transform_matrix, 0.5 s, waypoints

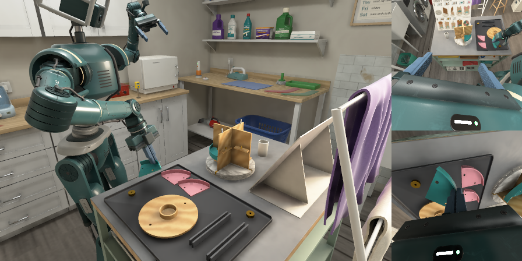R 336 -219 106, 32 1 -95, 56 80 20, 2. L 276 283 538, 61 -48 -63, -75 -61 -26, 110. Base. Camera 535 -978 532, -5 93 -37, 100 5 -1
right matrix: -0.762 0.562 0.323 0.336 0.598 0.802 0.014 -0.219 -0.251 0.204 -0.946 0.106; gripper: 0.002
left matrix: 0.263 -0.746 0.612 0.276 -0.626 -0.615 -0.480 0.283 0.734 -0.257 -0.628 0.538; gripper: 0.110
base: 0.000 0.000 0.000

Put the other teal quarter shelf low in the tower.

right matrix: -0.700 0.615 0.362 0.337 0.665 0.746 0.018 -0.222 -0.259 0.253 -0.932 0.111; gripper: 0.000
